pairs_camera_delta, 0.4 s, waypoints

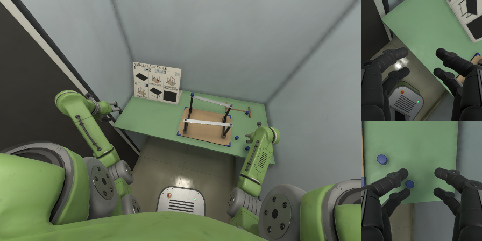R 474 120 762, 37 21 90, 93 -3 -37, 40, tips 19 -28 147, 18 28 147, -18 28 147, -18 -28 147. L -372 -42 668, 1 7 100, 82 -57 3, 42, tips 19 29 147, 18 -29 147, -18 -28 147, -18 29 147. Base. Camera 831, 0 -56 -83

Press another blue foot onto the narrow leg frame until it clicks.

R: position x=+7 y=+23 z=+31 rotation rx=+10.4 ry=+5.1 rz=+24.1 grip=-1 thumb thumb_x=+0 thumb_y=+0 thumb_z=+0 index index_x=+0 index_y=+0 index_z=+0 middle middle_x=+0 middle_y=+0 middle_z=+0 ring ring_x=+0 ring_y=+0 ring_z=+0 | L: position x=+0 y=+0 z=+0 rotation rx=+0.0 ry=+0.0 rz=+0.0 grip=+1 thumb thumb_x=+0 thumb_y=+0 thumb_z=+0 index index_x=+0 index_y=-1 index_z=+0 middle middle_x=+0 middle_y=+0 middle_z=+0 ring ring_x=+0 ring_y=+0 ring_z=+0 | base forward=+0 left=+0 turn_left=+0.0
